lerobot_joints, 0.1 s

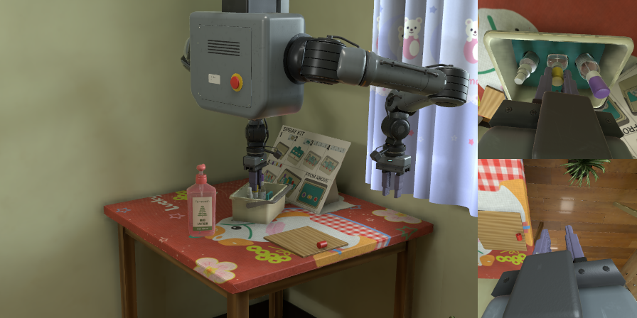R joints 77 37 -100 101 -74 -14 144, 440 -180 212, 0 0 -100, 15 -99 0, 29. L joints 75 61 -119 94 -48 -10 -129, 391 406 110, 0 0 -100, 94 34 0, 21. Torso joints 568. Base. Camera -1212 -1383 815, 63 74 -24, 76 -65 0
{"right_j1.pos": 77.0, "right_j2.pos": 36.9, "right_j3.pos": -100.4, "right_j4.pos": 100.7, "right_j5.pos": -73.9, "right_j6.pos": -13.8, "right_j7.pos": 144.2, "right_grip.pos": 31, "left_j1.pos": 74.9, "left_j2.pos": 60.7, "left_j3.pos": -119.0, "left_j4.pos": 93.7, "left_j5.pos": -48.2, "left_j6.pos": -9.7, "left_j7.pos": -128.7, "left_grip.pos": 23, "t1.pos": 568.3, "forward.pos": 0.0, "left.pos": 0.0, "turn_left.pos": 0.0}

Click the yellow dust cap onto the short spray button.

{"right_j1.pos": 77.0, "right_j2.pos": 36.9, "right_j3.pos": -100.4, "right_j4.pos": 100.7, "right_j5.pos": -73.9, "right_j6.pos": -13.8, "right_j7.pos": 144.2, "right_grip.pos": 31, "left_j1.pos": 74.8, "left_j2.pos": 60.6, "left_j3.pos": -119.0, "left_j4.pos": 93.6, "left_j5.pos": -48.1, "left_j6.pos": -9.7, "left_j7.pos": -128.7, "left_grip.pos": 0, "t1.pos": 568.3, "forward.pos": -0.1, "left.pos": 0.0, "turn_left.pos": 0.0}
